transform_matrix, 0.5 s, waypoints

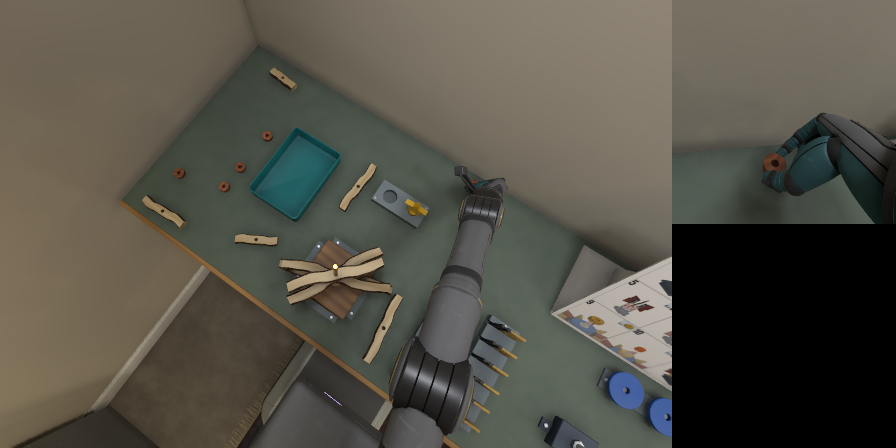R 742 88 30, 27 33 -91, 78 -63 0, 11, tips 13 21 105, 13 54 106, 5 36 57. Base. Camera 334 216 729, 19 13 -97, 58 -82 0
matrix: 0.571 0.776 0.268 0.742 0.702 -0.631 0.330 0.088 0.425 -0.001 -0.905 0.030; gripper: 0.011; thumb: 0.013 0.021 0.105; index: 0.013 0.054 0.106; middle: 0.005 0.036 0.057
base: 0.000 0.000 0.000

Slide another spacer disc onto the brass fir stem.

matrix: 0.328 0.932 0.156 0.687 0.846 -0.363 0.391 0.000 0.421 0.004 -0.907 0.181; gripper: 0.000; thumb: 0.013 0.027 0.103; index: 0.014 0.048 0.104
